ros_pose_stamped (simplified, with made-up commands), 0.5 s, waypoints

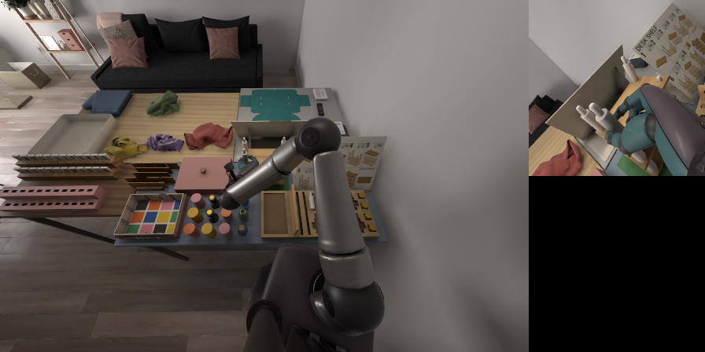R 420 441 252, 67 64 -37, 68 -73 -1, 10, tips 15 29 124, 15 62 126, 6 44 68, -9 40 60, -20 39 54. Camera 6 183 868, 50 20 -85, 38 -92 0
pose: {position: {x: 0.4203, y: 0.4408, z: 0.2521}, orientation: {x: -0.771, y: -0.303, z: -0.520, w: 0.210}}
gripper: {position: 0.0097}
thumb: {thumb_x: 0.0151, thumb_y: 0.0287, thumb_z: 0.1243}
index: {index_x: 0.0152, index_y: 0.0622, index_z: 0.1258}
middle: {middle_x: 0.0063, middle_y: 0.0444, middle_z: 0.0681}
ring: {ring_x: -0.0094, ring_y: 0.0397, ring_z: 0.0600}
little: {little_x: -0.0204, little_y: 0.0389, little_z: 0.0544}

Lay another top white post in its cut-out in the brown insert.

pose: {position: {x: 0.3980, y: 0.3341, z: 0.2670}, orientation: {x: -0.872, y: -0.293, z: -0.356, w: 0.167}}
gripper: {position: 0.0000}
thumb: {thumb_x: 0.0164, thumb_y: 0.0429, thumb_z: 0.1200}
index: {index_x: 0.0175, index_y: 0.0472, index_z: 0.1207}
middle: {middle_x: 0.0063, middle_y: 0.0450, middle_z: 0.0635}
ring: {ring_x: -0.0104, ring_y: 0.0407, ring_z: 0.0575}
little: {little_x: -0.0205, little_y: 0.0399, little_z: 0.0521}
